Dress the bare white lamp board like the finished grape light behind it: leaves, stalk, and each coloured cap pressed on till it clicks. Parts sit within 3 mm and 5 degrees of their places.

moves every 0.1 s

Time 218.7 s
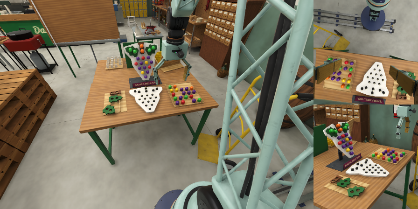C544 R520605415500600500403500476176e536449322

R500500500500500500465
R496502502
R490505504
R479510508
R468515512
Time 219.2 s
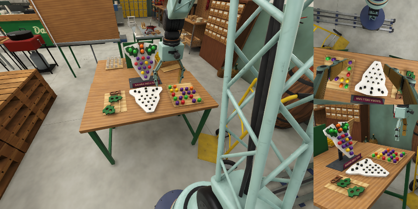C544 R514608418500600500403500476141e533451325

R460519516
R455522518
R453523518
R453522518
R453522519
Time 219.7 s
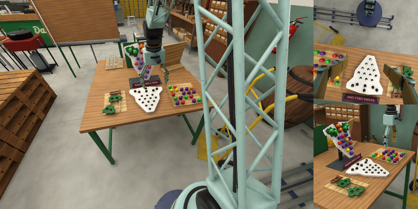C544 R491619427502600499403501476141e520460338

R453523519
R453523518
R453522518
R453522519
R453523519
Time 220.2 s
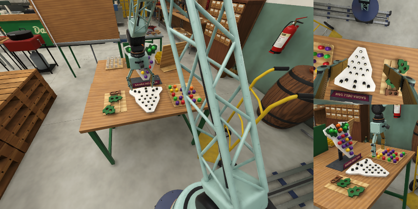C544 R469629435502600499403501476141e505472351

R453523519
R452522519
R453522519
R453522519
R453522519
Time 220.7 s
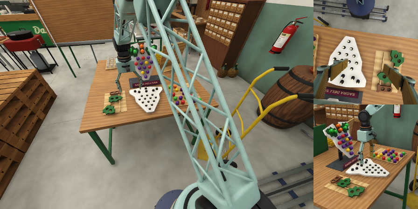C544 R442642446502600499403501476141e489488361

R453523519
R453523519
R453523519
R453523519
R453523519
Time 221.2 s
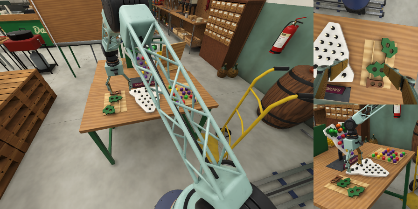C544 R418654455502600498403501476141e473508370

R455521518
R459520517
R468515513
R478511510
R488508506
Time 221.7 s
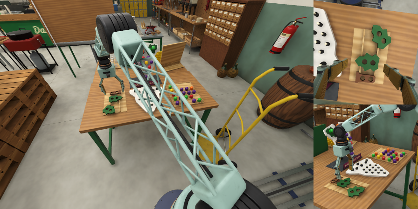C544 R401662461501600499403501476141e462526375

R495510503
R499510501
R500506500
R500502500
hold
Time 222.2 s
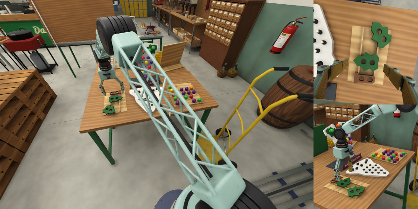C544 R400666462500600500403500476141e461528376

hold
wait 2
R500501500
R500508500
R500516500500499500500
R500520500
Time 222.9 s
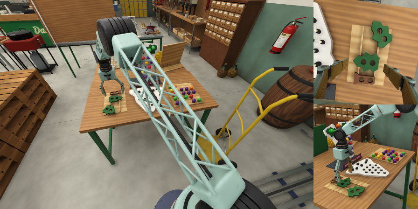C544 R400669462500600500403500476141e461530376

R500519500500499500500
R500518500
R500518501
R500515500
R500511500
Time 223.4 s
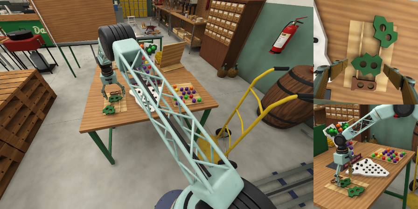C544 R400678462500600500403500475141e459535378

R500507500
R500503500
hold
R500501500500500500460
R500500500500500500460
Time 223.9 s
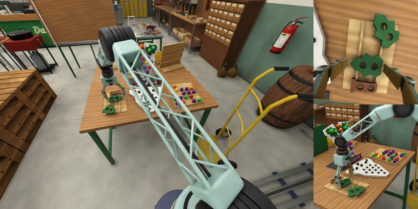C544 R400680462500600500403500475141e459536379

R500500500500500500460
R500500500
R500500500500500500460
R500501500500500500490
R500501500500499500490
R500501500500500500490
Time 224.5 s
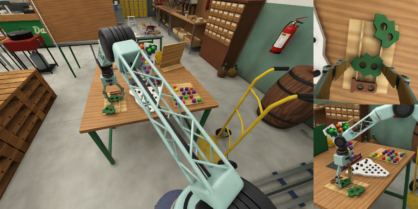C544 R400680462500600500403500474126e459536379

hold
R500501500500500500500
hold
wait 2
R500496500
R500490500
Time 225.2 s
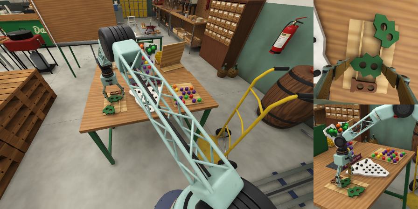C544 R400679462500600500403500474125e459536378

R500482500
R501478501
R508478503500499500500
R516480506500497500500
R530484511499496500500
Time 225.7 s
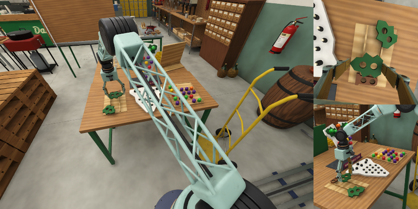C544 R404669464500600501404500472125e462529377

R541486515499495500500
R551490519499495500500
R554493520500495500500
R555497520500495499500
R556498520500495499500
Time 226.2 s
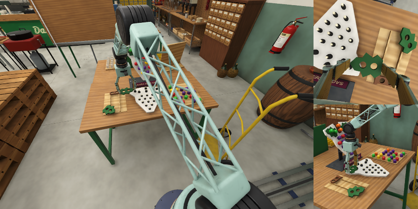C544 R431665474499600500407499463125e478522382

R556500521500495499500
R555500521500495499500
R555499520500494499500
R556500520500494498500
R556500520500495499500
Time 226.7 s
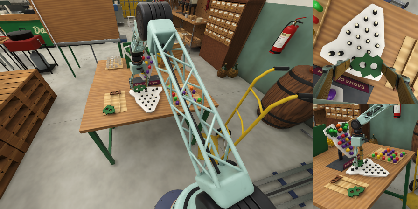C544 R460665484500600500412499453125e494520389

R555500520500495499500
R556501521500495499500
R555502521501495499500
R550503519501495499500
R544504516501495499500
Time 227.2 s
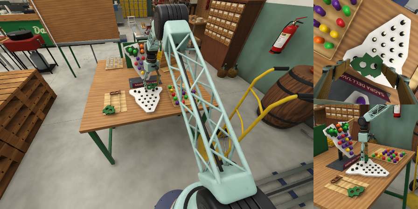C544 R487666495499600499417499445125e511522395

R533506512501496499500
R521507508501497499500
R510508504501498499500
R502509501
R499509500
